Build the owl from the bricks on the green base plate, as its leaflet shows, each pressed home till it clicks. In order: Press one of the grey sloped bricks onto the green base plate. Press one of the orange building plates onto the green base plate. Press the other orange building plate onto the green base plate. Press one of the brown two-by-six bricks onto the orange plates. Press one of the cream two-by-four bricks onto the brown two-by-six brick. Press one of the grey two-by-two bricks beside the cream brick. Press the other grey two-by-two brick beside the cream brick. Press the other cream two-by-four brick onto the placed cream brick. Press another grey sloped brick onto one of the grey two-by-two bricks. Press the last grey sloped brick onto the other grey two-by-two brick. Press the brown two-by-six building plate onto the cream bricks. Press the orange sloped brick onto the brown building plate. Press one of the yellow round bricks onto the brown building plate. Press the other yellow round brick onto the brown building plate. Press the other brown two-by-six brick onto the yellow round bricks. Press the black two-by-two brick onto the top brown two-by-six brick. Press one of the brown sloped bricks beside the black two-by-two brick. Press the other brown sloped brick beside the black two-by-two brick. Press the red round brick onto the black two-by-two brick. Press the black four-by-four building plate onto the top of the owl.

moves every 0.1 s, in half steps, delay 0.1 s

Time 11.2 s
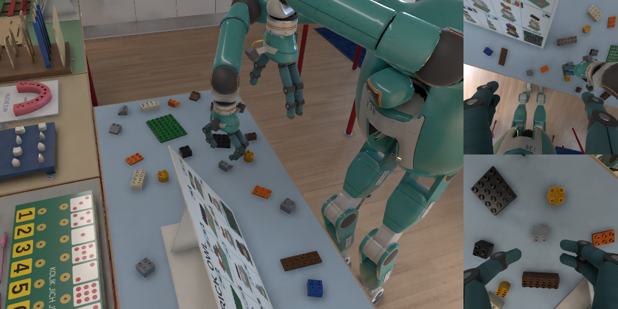C541 R502686467500600500580500440056t500463635i512536636m488536636e516607537 L528616435500600499445500583126t500575645i512426647m488426647e592573398

R500516500
R500514500
R500512500
R500508500
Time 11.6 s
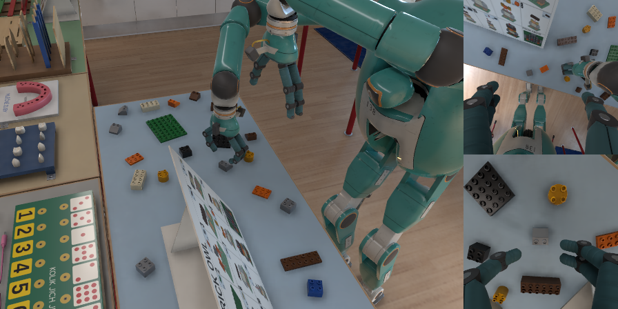C541 R502690467500600500580500440056t500463635i512536636m488536636e517608536 L528616435500600499445500583126t500575645i512426647m488426647e592573398

R500506500
R500506500
hold
R500502500
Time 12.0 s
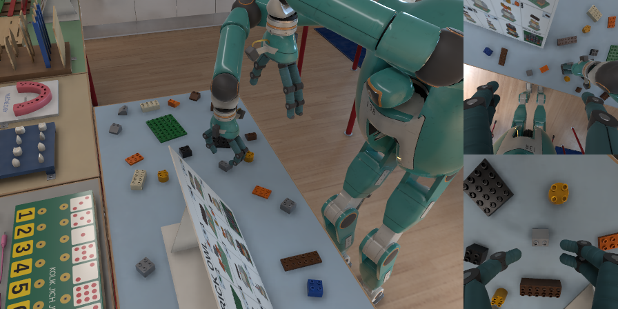C541 R502691467500600500580500440056t500463635i512536636m488536636e517609536 L528616435500600499445500583126t500575645i512426647m488426647e592573398

hold
hold
R500500500500502500500i500499499m500499499 Lt500499500i500501500m500501500
R497506500498506501500t500505495i500495495m500495495 L500504500500502500500t500491500i500509500m500509500
R496512498498510501500e499500496 L500510500500504500500t500488500i500512500m500512500
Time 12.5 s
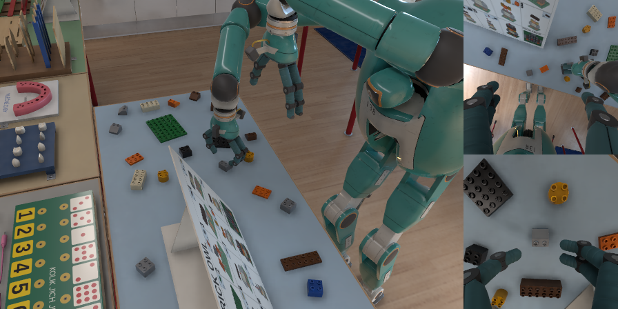C541 R502691467500600500579500439053t500464634i512534634m488534634e517609536 L528616435500600500445500584126t500573646i512429647m488429647e592573398

R497524500500512500500i500496496m500496496 L498518501500508500500t500489500i500511500m500511500
R497532500500510500500i500496499m500496499 L500524503500512500500t500491500i500511500m500511500
R500538500t500501500i500495500m500495500 L502534506500514500500t500493500i500511500m500511500
R499534498t500502500i500495500m500495500 L502542506500518500500t500494500i500511500m500511500
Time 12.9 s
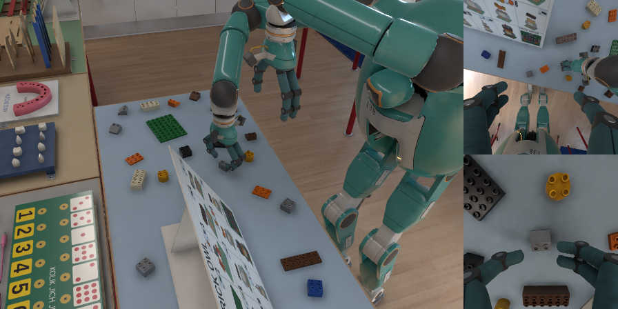C541 R501698467500600500575500434043t500468629i512528631m488528631e517612535 L528621435500600499453500588099t500559646i512443647m488443647e591576397

R499524498t500503500i500495500m500495500 L502552506500524500500t500494500i500511500m500511500
R500514500t500505500i500495500m500495500 L500560507500528500500t500494499i500511497m500511497
R500506500t500506500i500495500m500495500 L501566509500530500500t500493499i500511493m500511493
R500502500i500495500m500495500 L501570509500530500500t500492500i500511490m500511490
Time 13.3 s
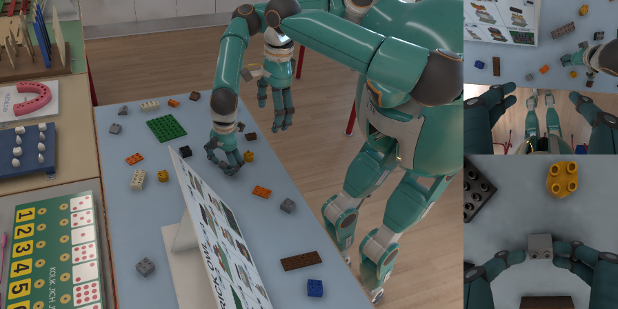C541 R501702467500600500575500434033t500473630i512523631m488523631e517614534 L529634437500600499472501596077t500552645i512458644m488458644e590583395

Rt500504500i500495500m500495500 L501570509502530499500t500491497i500505493m500505493
Rt500501500i500498500m500495500 L500570510501532502500t500491494i500503495m500503495
Rt500498500i500501500m500495500 L500568510501530502500t500491491
R498498501500502500500i500501500m500495500 L501568509500530500500t500493497i500502499m500502499
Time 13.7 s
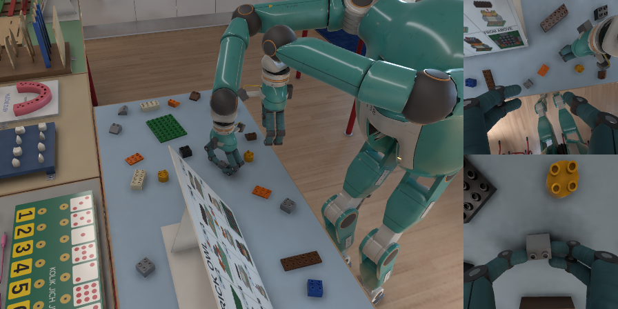C541 R501702467500600500575500434027t500474630i512521631m488517631e517614534 L529650439500600500495500600059t500541640i512464636m488464636e589592394

R496488505500508500500m500495500 L501570509500532500500t500492501i500506498m500506498
R491476509500518500500m500495500 L501570509500532500500t500500499i500499500m500499500
R484464519500536500500m500495500 L500568507500530500500t500499498i500501500m500501500
R476460529500554500500m500495500 L501568509500528500500t500503497i500497501m500497501
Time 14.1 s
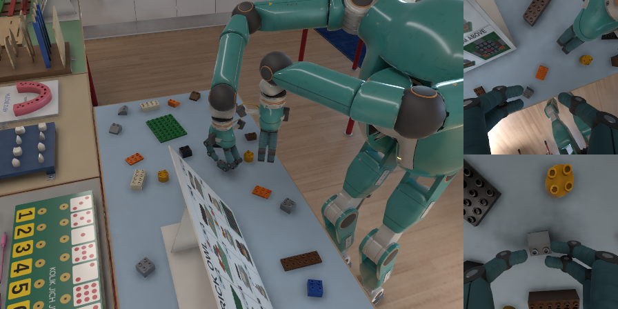C541 R499697469499600500564500423026t500473630i512521631m488511631e517612537 L529665441500600500519500598053t500536638i512466636m488466636e588601395

R469472539500570500500m500495500e502478530 L501568509501526502500t500501496i500498500m500498500
R461488545502584499500m500495500e503486525 L502570506500524500500t500501497
R458498547500590497500t500507499i500497499m500498499e504494527 L501568504500520500500
R459502549499592498500t500514495i500491496m500494496e505496528 L498562504500516500500
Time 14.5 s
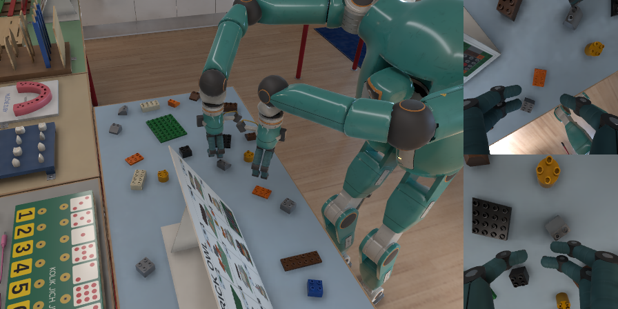C541 R491693478500600500509500400023t500474630i512521631m488506631e518608543 L529681442500600500537500593056t500537635i512464636m488464636e588609397

R459500549500592500500t500509500i500495500m500498500 L501554504500512500500
R458498547500592500500t500505501i500496501 L501546502501508502500
R459502549502592499500t500503502i500497502 L501540502
R458500547500592500500t500504501i500496501 L500528500
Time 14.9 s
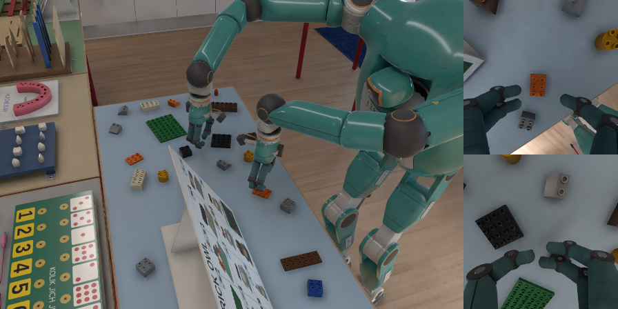C541 R482693489500600500442500419009t500484629i512515631m488504630e519608549 L530691443500600500543500590056t500537634i512464636m488464636e588615399

R458500547500592500500t500505500i500495500 L500518500
R459502549502592499500t500505500i500494500e503494510 L500512500
R459500546502592499500t500505500i500494500
R458498547500592500500t500505500i500494500
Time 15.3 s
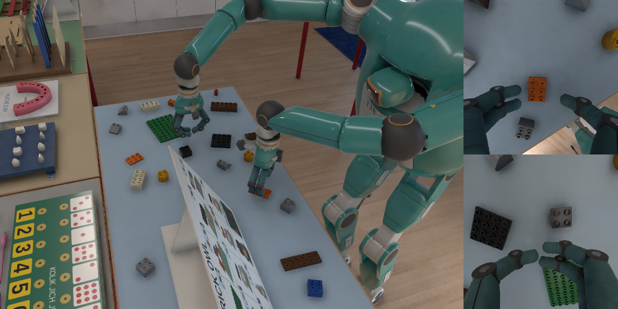C541 R473693500501600500403501476000t500490629i512509631m488504631e520608551 L530694443500600500543500590056t500537634i512464636m488464636e588617400

R459500549500592500500t500505500
R459500546500592500500t500502499i500497499m500498499
R459502546502590499500t500508495i500493496m500493496
R461502545502588499500t500513490i500488492m500488492e499502496
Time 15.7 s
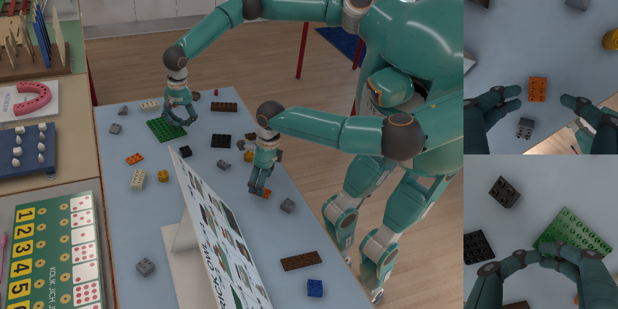C541 R465693510500600500407501537000t500493629i512505631m488504630e520609553 L530694443500600500543500590056t500537634i512464636m488464636e588617400

R466500539500576500500t500514489i500488492m500488492e495500493
R472500533500562500500t500508495i500493496m500493496
R481504521500542500500t500502499i500498499m500498499
R488510514500526500500t500499500i500500501m500501500
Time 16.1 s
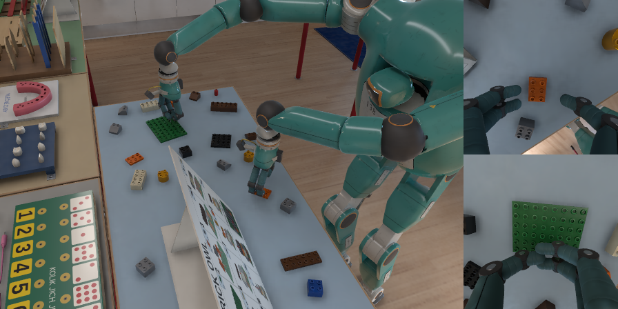C541 R457693518501600499441501581000t500497627i512501629m488501629e520610551 L530694443500600500543500590056t500537634i512464636m488464636e588617400

R495516506500512500500t500497501i500502501m500503501
R498520501i500502501
R499514498
R500504500
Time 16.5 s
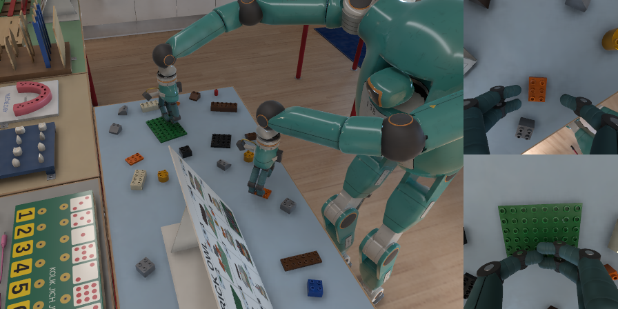C541 R456697519501600499446501584000t500494628i512503630m488504630e519612550 L530694443500600500543500590056t500537634i512464636m488464636e588617400

hold
hold
R505500497 L507494493500502500500
R510498490500498500500t500493503i500507502m500507503 L516484484
R517496483501496502500t500480506i500517505m500517505 L531468468500504500500
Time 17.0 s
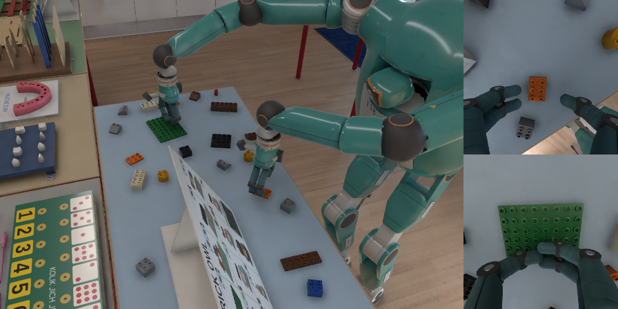C541 R457697518501600499445501584000t500494628i512504630m488504630e520612551 L531693442500600500543500590056t500537634i512464636m488464636e589616397

R525494473501494502500t500472507i500529506m500530506 L545454453500508500500
R537492462500490500500t500475504i500526504m500526504 L559444438500510500500
R545490453500488500500i500519502m500518502 L569444431499512498500
R552488446500488500500i500509500m500508500e500480503 L562454436499510498500
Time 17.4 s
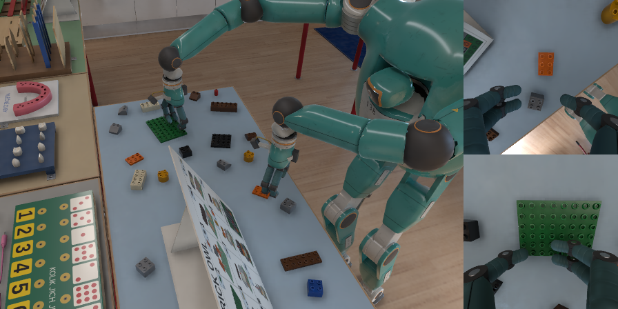C541 R464695512500600499440500580047t500467635i512530636m488531636e520609553 L542683430499600500549500587056t500537634i512464636m488464636e598608380

R559490438500486500500 L552468448500508500500
R561492437500484500500 L536482464502506499500
R562494436500484500500t500501500 L521494478500504497500
R561494434500486500500t500501500 L510498490
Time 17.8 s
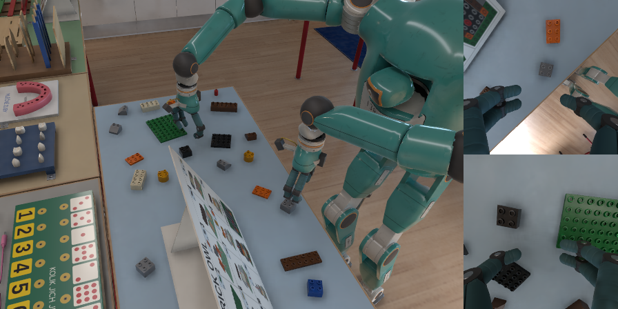C541 R477693498500600499432500573056t500463635i512536636m488536636e520606552 L552677420500600501554500584056t500537634i512464636m488464636e606604370

R561496434502486499500t500500501 L503500498
R561498434500484500500t500499500e491498470
R559500438500486500500e492498469
R555500443500486500500
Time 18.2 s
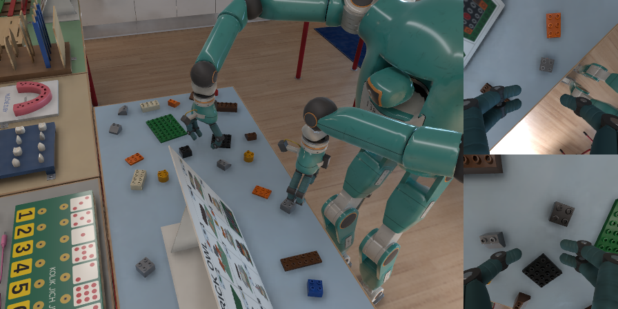C541 R490693483500600500424500565056t500463635i512536636m488536636e518607546 L552677420500600500554500584056t500537634i512464636m488464636e607604370

R547498449500488500500
R540502459502490499500
R530500469500492500500
R519500479
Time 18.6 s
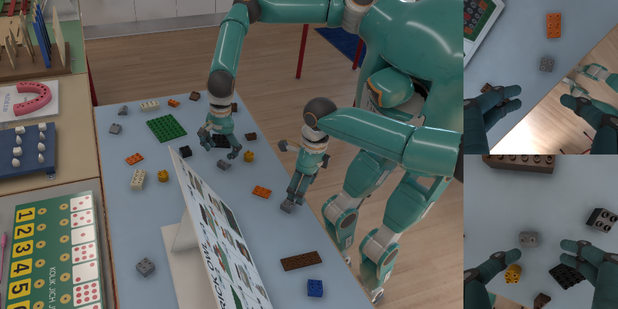C541 R499693473500600500419499559056t500462635i512536636m488536636e517608541 L552677420500600500554500584056t500537634i512464636m488464636e607604370

R511500487499498498500
R504500495
R502500499
hold
